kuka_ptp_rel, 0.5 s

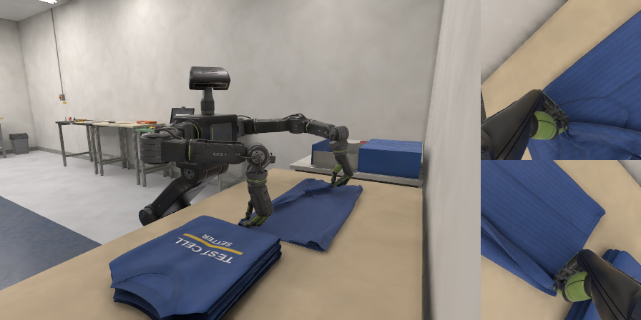R joints 92 59 -95 95 91 -86 35, 439 -314 834, -60 0 -80, 80 0 -60, 0, tips 15 38 125, 21 51 126, 4 48 124, -13 47 122, -28 49 109. L joints 95 29 -99 65 -89 79 -144, 577 188 846, -47 0 -88, -88 0 47, 0, tips 14 -41 125, 23 -50 126, 2 -50 126, -13 -47 122, -28 -49 109. Torso joints 311. Base. Camera 856 -1020 1202, -53 82 -21, 84 54 0

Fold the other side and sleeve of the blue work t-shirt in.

R: PTP_REL {A1 -0.85, A2 -3.13, A3 0.04, A4 -5.22, A5 0.46, A6 -0.42, A7 -2.04}
R: GRIP(0.2)
L: PTP_REL {A1 -1.92, A2 -4.39, A3 0.29, A4 -9.48, A5 1.66, A6 1.27, A7 -5.29}
